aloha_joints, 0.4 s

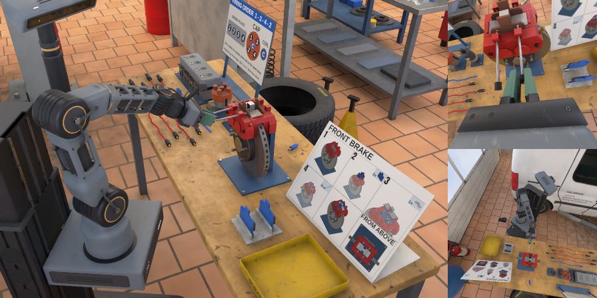R joints -60 -16 132 -67 29 -97, 331 307 293, 73 40 -55, 47 -88 -1, 11. Torso joints 404. Base. Camera 477 -884 1034, -7 81 -58, 100 8 -1
[-1.049, -0.276, 2.295, -1.163, 0.498, -1.693, 0.12, 0.404, 0.000, 0.000, 0.000]

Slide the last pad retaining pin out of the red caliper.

[-1.070, -0.294, 2.351, -1.325, 0.500, -1.525, 0.30, 0.404, 0.000, 0.000, 0.000]
